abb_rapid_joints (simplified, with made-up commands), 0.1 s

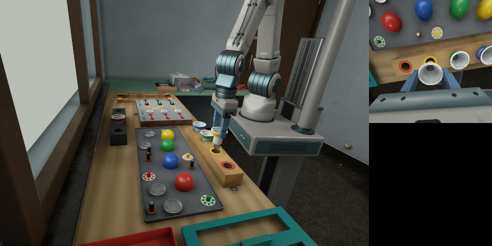R joints -35 13 8 134 -3 34 41, 313 233 135, 0 -1 -100, 9 -100 1, 57. Torso joints 497. Camera 525 828 408, -13 -91 -39, -99 11 8
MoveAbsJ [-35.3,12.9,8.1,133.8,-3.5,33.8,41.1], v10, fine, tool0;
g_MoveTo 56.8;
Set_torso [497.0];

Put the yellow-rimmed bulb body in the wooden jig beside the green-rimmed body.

MoveAbsJ [-35.5,14.4,7.9,134.1,-3.9,32.1,41.5], v60, fine, tool0;
g_MoveTo 51.8;
